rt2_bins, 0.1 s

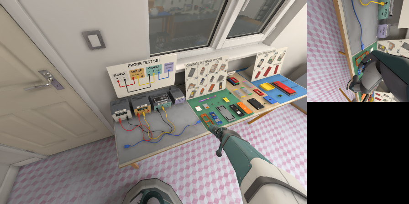R 193 615 76, 64 29 -71, -68 64 -35, 15, tips 17 26 106, 17 69 108, 7 44 74. Base. Head 113 52. Camera -90 242 696, -24 56 -79, 92 40 0

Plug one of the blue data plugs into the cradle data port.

0 111 135 123 140 136 126 215 128 128 128 128 128 128 128 128 128 128 128 128 128 128
